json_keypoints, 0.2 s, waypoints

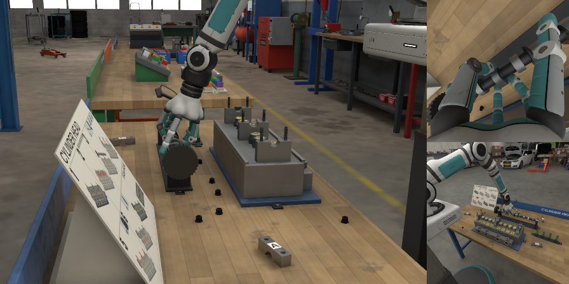R 671 -179 87, 31 -6 -95, -95 5 -31, 22, tips 0 -17 146, 97 -31 142, 13 15 146, -12 16 146, -100 -32 140. Base. Camera 789 1182 466, -16 -95 -26, -99 17 1
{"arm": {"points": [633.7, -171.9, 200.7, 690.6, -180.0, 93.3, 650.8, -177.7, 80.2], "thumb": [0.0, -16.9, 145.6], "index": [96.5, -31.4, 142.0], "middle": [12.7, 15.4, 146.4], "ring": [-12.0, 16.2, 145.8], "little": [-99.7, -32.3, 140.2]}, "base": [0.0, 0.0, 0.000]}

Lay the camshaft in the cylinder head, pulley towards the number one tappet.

{"arm": {"points": [632.7, -170.7, 217.2, 682.9, -179.8, 107.7, 657.0, -178.4, 99.2], "thumb": [0.0, 11.8, 124.8], "index": [96.1, -31.1, 142.4], "middle": [-6.1, -6.4, 128.4], "ring": [4.8, -5.6, 128.0], "little": [-100.6, -32.3, 139.8]}}
